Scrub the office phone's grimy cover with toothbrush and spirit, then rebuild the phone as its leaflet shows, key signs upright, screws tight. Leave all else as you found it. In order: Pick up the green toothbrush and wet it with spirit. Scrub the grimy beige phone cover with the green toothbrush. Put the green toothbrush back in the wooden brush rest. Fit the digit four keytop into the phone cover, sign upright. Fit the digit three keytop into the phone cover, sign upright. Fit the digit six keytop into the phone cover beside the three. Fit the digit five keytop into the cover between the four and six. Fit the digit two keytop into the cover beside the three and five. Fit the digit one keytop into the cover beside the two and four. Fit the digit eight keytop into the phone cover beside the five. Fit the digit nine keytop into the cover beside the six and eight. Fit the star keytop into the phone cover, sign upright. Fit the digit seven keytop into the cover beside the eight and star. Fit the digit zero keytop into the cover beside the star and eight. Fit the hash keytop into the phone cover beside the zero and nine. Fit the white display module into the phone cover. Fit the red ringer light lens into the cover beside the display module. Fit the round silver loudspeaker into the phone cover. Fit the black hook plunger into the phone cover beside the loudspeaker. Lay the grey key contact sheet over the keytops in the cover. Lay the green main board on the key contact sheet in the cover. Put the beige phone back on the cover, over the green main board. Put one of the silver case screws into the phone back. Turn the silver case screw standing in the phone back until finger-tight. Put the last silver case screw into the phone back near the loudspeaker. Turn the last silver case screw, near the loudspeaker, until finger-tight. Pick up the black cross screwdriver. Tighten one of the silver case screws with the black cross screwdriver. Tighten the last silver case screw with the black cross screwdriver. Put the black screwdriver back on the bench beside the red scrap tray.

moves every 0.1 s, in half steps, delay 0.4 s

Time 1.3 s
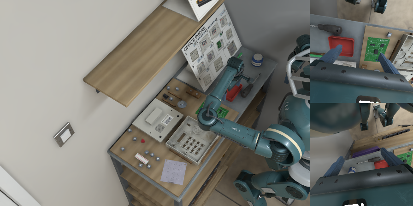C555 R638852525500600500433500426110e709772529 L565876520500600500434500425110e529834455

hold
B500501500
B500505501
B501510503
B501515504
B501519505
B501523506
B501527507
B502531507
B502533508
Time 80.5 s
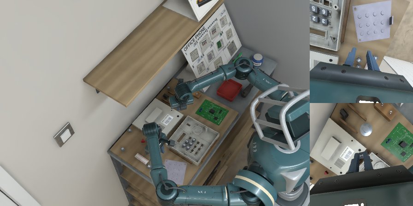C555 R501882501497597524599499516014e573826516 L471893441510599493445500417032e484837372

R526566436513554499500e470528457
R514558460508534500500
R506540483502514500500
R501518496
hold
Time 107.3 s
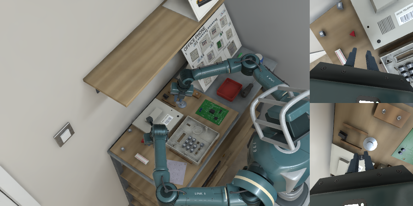C555 R499891521482598506597519488017e583831525 L461894460479594525596515526029e484840372

R524500442490562471500 L428500501518474500500
R524500442492562470500e480500479 L457500501510484500500
R526500442494562468500e480500479 L481500504506494499500
R526500444494560468500e481502482 L496500501502498500500
R526500442497560465500
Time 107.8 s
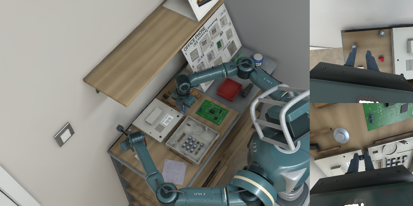C555 R505892506501600494578495438017e578832521 L433895460469589534581505559029e484844375

R527500440501560464500
R525502440504558462500
R526502442506556460500
R526500442509556459500e480508477 L500500502
R524500442511554457500e483504476
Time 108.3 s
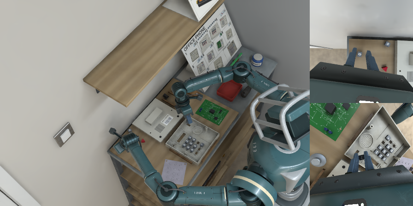C555 R513891488525595479520474406017e572832516 L424895460466586537574500568029e484845377

R524506446513548460500
R520514451514542464500
R515522468510528473500
R508524483505514487500
R504516493501506496500
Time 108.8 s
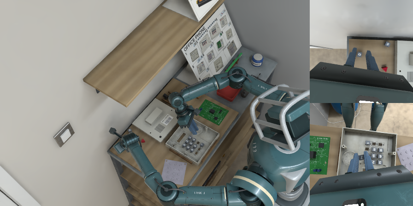C555 R519892472544583467460485410017e567835509 L424895460466586537574500567029e484845377

hold
hold
hold
R496506499
R495510497500498500500
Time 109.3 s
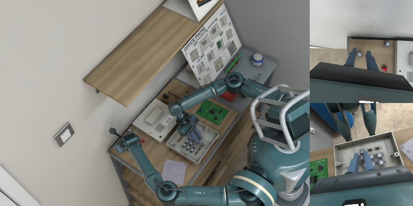C555 R523896464552576461439501421017e565839506 L424895460466586537574500567029e484845377

R496512497
R498510500 L500502498
R500508500 L501514496
R500506500 L501528494502502498500
R500506500 L499532494
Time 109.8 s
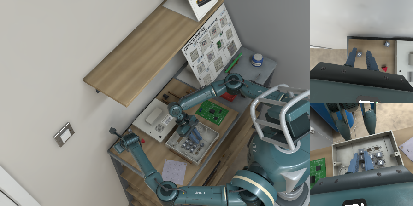C555 R522898463552576462440501420017e564840505 L424895460466586537574500567029e484845377

R500504500 L498524498
R500502500 L500516500
L502508500
hold
R500500500500500500510 L500500500500500500481
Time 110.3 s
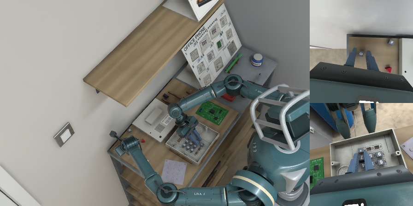C555 R522900463553576462440501420017e564841505 L424900459467586539574499567029e484847376

R500500500500500500507
hold
hold
R500498500 L500498500
R500484500 L502482500500498500500
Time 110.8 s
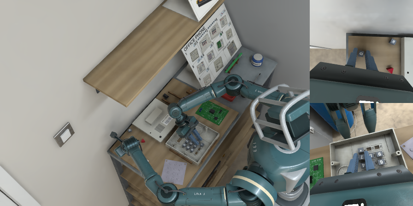C555 R522900463553576462440501420024e564841505 L424902459467586539574499567020e485848376

R499470504502500500500 L508464500500496500496
R493474523505500505500 L529454498497486495505
R486486546508500512514 L554456497496472489500
R475496579514500521500e517468524 L582474497495456485500
R466500603521500529500 L606492493494446480500
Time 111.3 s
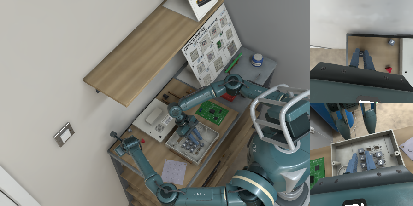C555 R522898464552576462440501420024e564841505 L425899459466586538574499568014e484847376

R464500615524500532500 L618500492492440482500
R462500621524500532500 L622502493491436484500e501488527
R462502623524500532500 L622502495492436488500e501486533
R461500619524498534500e527480526 L620502492491436492500e506494542
R462500613524498532500 L620500492491434496500e507504555
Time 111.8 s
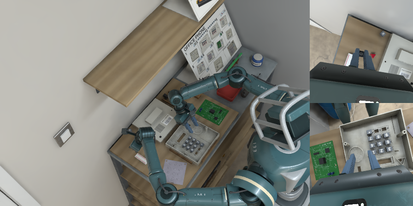C555 R516895483538588473439501420038e567834510 L445891458466591523544494589014e484841373

R466498605522500529500 L620500494492434500500e511502566
R475502579516500522500 L620502494491436502500e514486570
R483502550509500514500e509498508 L622502493491436506500e520458580
R491500523505500507500e505500505 L620500492490436510500e531438586
L614500491489440512500e541434588
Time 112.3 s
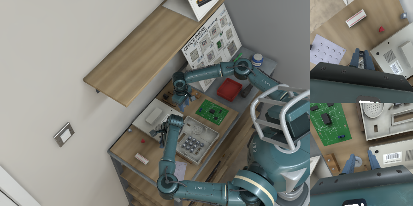C555 R506895515510599494440501420038e574828517 L478891456467594496484499599014e485840382

L585504493492454509500e537450567
L558508498495472505500e536448551
L545510499495482503500e557404551
L544510497495482505500e605352565
L529512496499480506500e607380557
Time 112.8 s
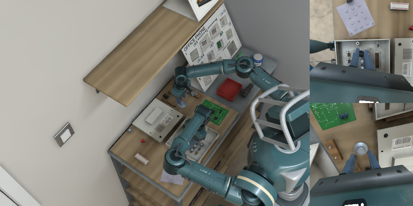C555 R503895525501600500440501420038e577828520 L509892454468590470434501575014e492828404

R502500500 L515518499501484504500e566448536
L506518499e531486519
L502508500500498500500e512498509
Le502500500
hold
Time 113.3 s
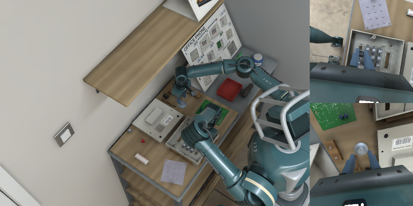C555 R504895525501600500440501420038e577828520 L520895453469587461421499561014e512802419

hold
L502504502
L503508507500502500500
L501512506
L500512502
L500508500
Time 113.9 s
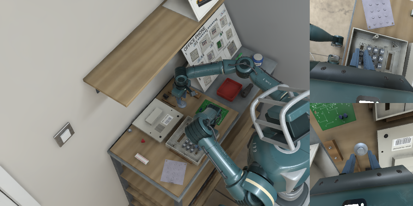C555 R503895525501600500440501420038e577829520 L520897453470587461419499559014e516800422

L500506500
L500506500
L500504500
L500502500
L502502500
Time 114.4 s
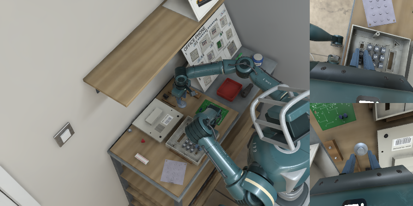C555 R503895525501600500440501420038e577829520 L521899454470587461420499560014e516802423

hold
L500502500500500500510
L500502500500500500507
hold
L496490501500502498500
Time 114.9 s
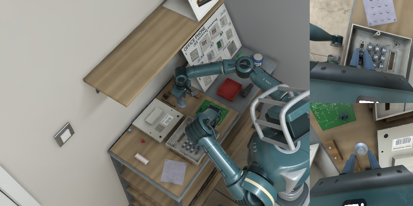C555 R503895525501600500440501420038e577829520 L521900454470587461420499560014e516803424

L491472504502506498500
L467468511505518495500
L436478523506536491516
L410490532508550489500
L398498538510558490500
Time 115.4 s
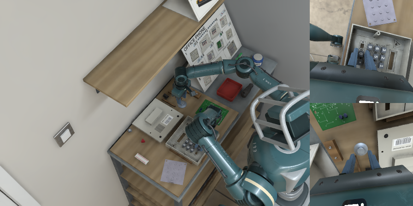C555 R503895525501600500440501420038e577829520 L520899454469587461420499560021e516802423

L393500541511562494500e438530444
L391502541511564498500e431548439
L387502540510564502500e446542446
L391500541509564506500e457542452
L391498543508564510500e462544455
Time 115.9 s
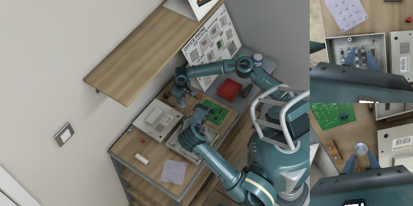C555 R503895525501600500440501420038e577829520 L502894461466591479447499585037e508801413

L389502542509562514500
L391502541508562518500
L391500541506562520500
L391498543505560524500
L393500543506556528500
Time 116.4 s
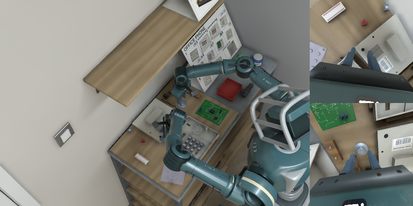C555 R503895525501600500440501420038e577828520 L472894472460591509504492600037e493813399

L411500536505546526500
L437500526504534519500
L464498517503520513500
hold
hold
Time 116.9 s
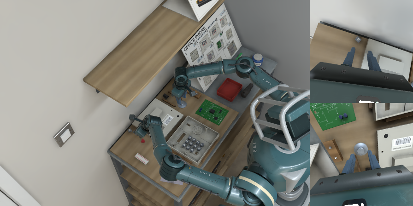C555 R503895525501600500440501420038e577828520 L442894483456581537559495581037e489825395

hold
L500502502
L498514500502500500500
L498526498
L498526498
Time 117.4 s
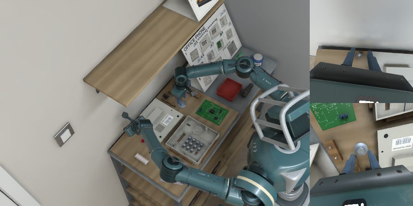C555 R503895525501600500440501420038e577828520 L433894487455576546571500570037e488830397

L500522500500498500500
L500516500
L500508500
hold
L500502500500500500477
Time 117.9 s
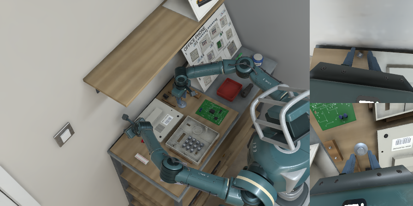C555 R503895525501600500440501420038e577828520 L432898486455576547571499570037e488833397

hold
L500500500
hold
hold
L500500500500500500495
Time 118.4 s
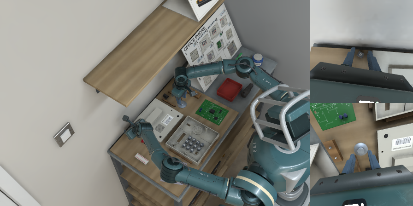C555 R503895525501600500440501420038e577828520 L432901486454576546571499571036e489834397

L500496500
L500482498500502500500
L505464497496506501500
L520454492485516501500
L538456485473528503500e501458486
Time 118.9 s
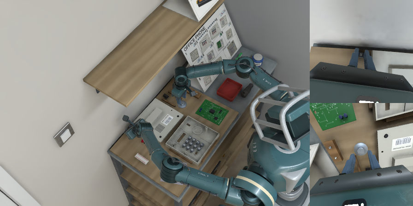C555 R503895525501600500440501420038e577828520 L432901486454576546571499571017e489834397

L552474478465540503500e500464488
L559492473461550502500e500474490
L561500474461554500500
L561500474462556498500
L561500474464556497500
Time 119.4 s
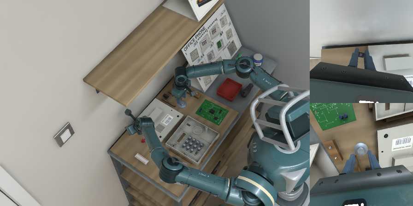C555 R503895525501600500440501420038e577828520 L438891484460581542581510558017e488827395

L563502474466558495500
L561502474469560491500
L561500474471560490500
L561500472476560489500
L563500472479560485500
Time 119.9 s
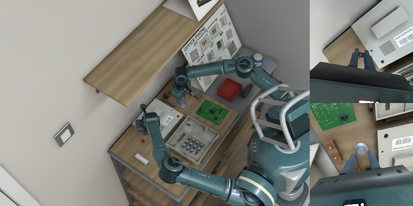C555 R503895525501600500440501420038e577828520 L455891477478594527598522504017e488822392

L561500474479562483500
L561500474481562482500
L563500474484562480500
L561502474486562477500
L561500474491562476500e501506506
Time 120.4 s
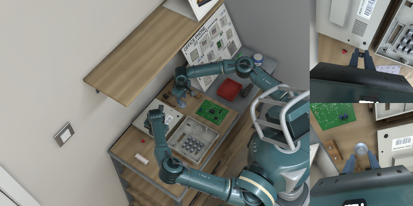C555 R503895525501600500440501420038e577828520 L470891470497599511587508451017e488822392

L561500474493560474500
L563500474494560470500
L563500474496558469500
L561500474501558467500
L561500472503558466500
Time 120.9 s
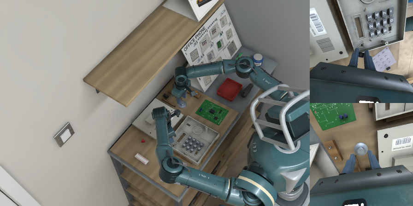C555 R503895525501600500440501420038e577828520 L489891462519598491538484409017e488824393

L561500474504556462500
L561500474506552462500
L556508475508548463500
L550514478507542465500e501530506
L533522487505528475500e502522509
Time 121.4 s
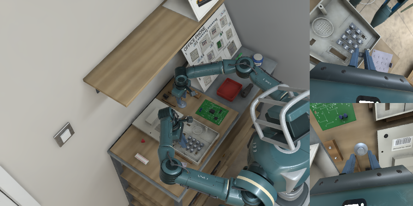C555 R503895525501600500440501420038e577828520 L506891454538589474478482404017e488830394

Re500500500 L518524493502514488500e501518504
L507516497501504496500
hold
hold
hold
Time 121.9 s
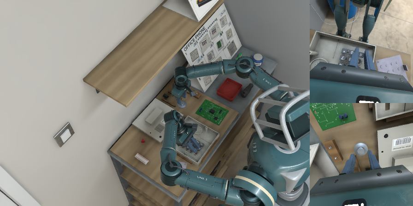C555 R503895525501600500440501420038e577829520 L518895449551577462441499419017e488837396

L500508500
L502514498
L502516498
L502512500
L500508500
L500506500
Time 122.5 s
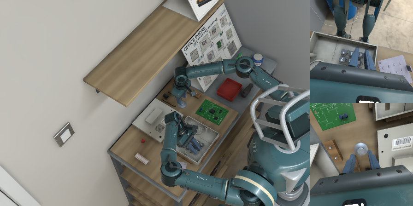C555 R503895525501600500440501420038e577828520 L519897449551577462441500420017e488839396

L500506500
L500504500
L500502500
hold
hold
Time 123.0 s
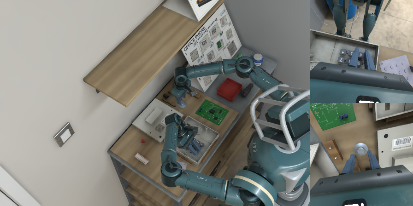C555 R503895525501600500440501420038e577828520 L519900448551577462441500420017e488841396

L500502500500498500510
L500502500500498500507
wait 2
L500498500
L498484500
L490468500502502502500
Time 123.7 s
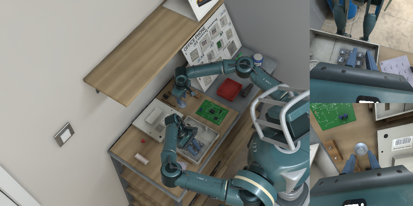C555 R503895525501600500440501420038e577828520 L519900448552577462441500419026e488841396

L467464499507502508500
L442470496510500512514
L415482495514500519500
L395494494519502524500e492470470
L385500494521502527500
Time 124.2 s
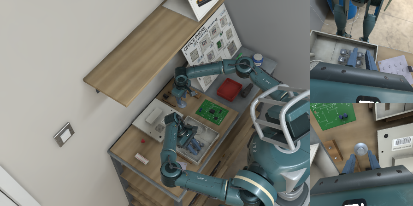C555 R503895525501600500440501420038e577828520 L518896449551577462441500419024e488840396

L383500494521500527500
L383500494521502527500
L383500494521502529500
L385502494521502529500
L387502493519502528500
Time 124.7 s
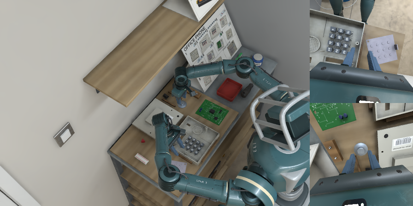C555 R503895525501600500440501420038e577829520 L494892447535590475440501420038e486832388

L401508494517500524500
L419516497514500519500
L449524500510502512500
L476526499505500507500
L492516498
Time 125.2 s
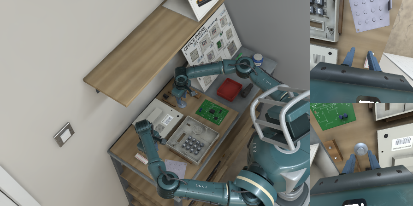C555 R503895525501600500440501420038e577829520 L462892445510599492439500421038e484831380

hold
hold
hold
hold
L500514500500502500500
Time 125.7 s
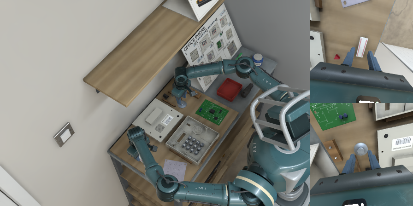C555 R503895525501600500440501420038e577829520 L450897445500600500439500421038e484834378

L502526498
L502528498
L500522500
L500514500
L500508500
hold
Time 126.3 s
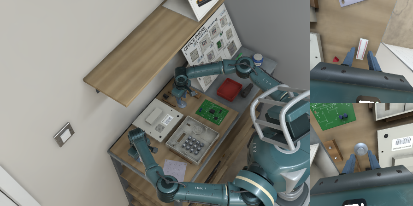C555 R503895525501600500440501420038e577829520 L450901444500600500438500422038e484835378

L500500500500500500480
hold
hold
hold
hold
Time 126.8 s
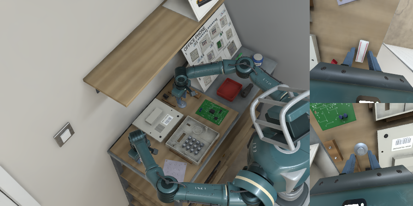C555 R503895525501600500440501420038e577829520 L450904444500600500438500422038e484837379

hold
L500498500500500500493
Re500498500 L502482502e500484502
L507462506500494500504
L526452514500476500500
L546456524498458500500
L562472535498442500500
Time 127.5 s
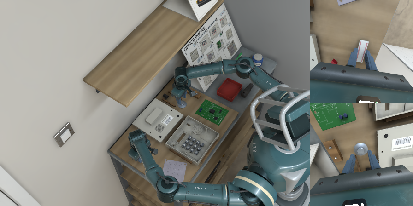C555 R503895525501600500440501420038e577829520 L450903444500600500438500422023e484837379

L575490542500432500500
L579500543500428500500
L579500543500426498500
L579500543500426498500
L579500543500426500500e509488537
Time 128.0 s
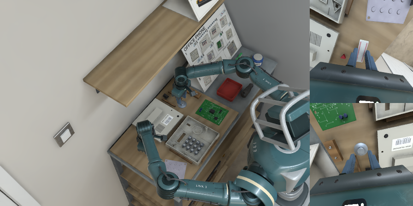C555 R503895525501600500440501420038e577828520 L461893451500600499470499405023e484830380

L579500543500428500500e512482541
L579502543500428498500
L573508540500432498500
L564514536500440500500
L544520524500458500500
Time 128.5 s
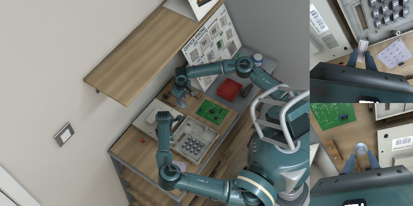C555 R503895525501600500440501420038e577828520 L483893463500600500538500407023e486828388

L522524513500478500500
L507516506
L502506500500498500500
hold
hold
